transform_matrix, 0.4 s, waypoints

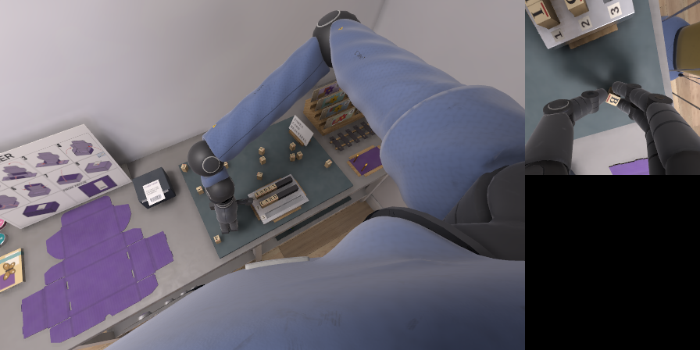R 430 -10 51, 0 0 -100, -97 24 0, 11, tips 0 -20 177, 15 8 178, -15 18 178. Head -19 60. Camera 120 -26 895, 46 -16 -87, -33 -95 0
matrix: -0.238 -0.971 0.002 0.430 -0.971 0.238 0.002 -0.010 -0.002 -0.001 -1.000 0.051; gripper: 0.011; thumb: 0.000 -0.020 0.177; index: 0.015 0.008 0.178; middle: -0.015 0.018 0.178
head: -0.331 1.055

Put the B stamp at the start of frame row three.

matrix: -0.357 -0.934 0.008 0.428 -0.934 0.357 0.000 -0.018 -0.003 -0.008 -1.000 0.072; gripper: 0.000; thumb: 0.000 -0.013 0.175; index: 0.015 0.007 0.176; middle: -0.015 0.013 0.177
head: -0.331 1.052
